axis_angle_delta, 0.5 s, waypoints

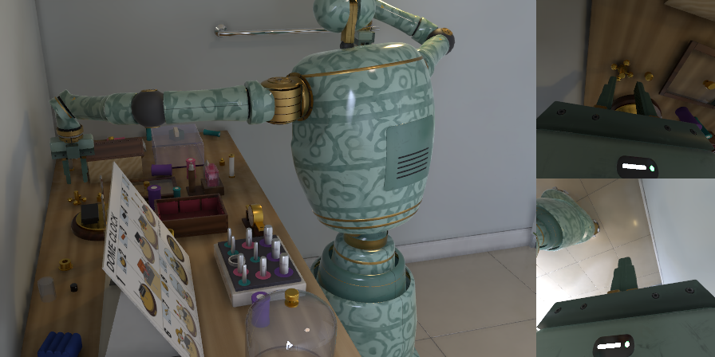R 424 -374 1032, -1 1 -100, 86 -52 -1, 0. L 526 629 825, 1 0 -100, -33 -95 0, 32. Base. Camera -940 1105 1493, 71 -56 -42, -62 -79 1

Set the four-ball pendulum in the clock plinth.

right position: 0.0 0.0 0.0
left position: 0.4 0.6 -4.6
base: 0.0 0.0 0.0
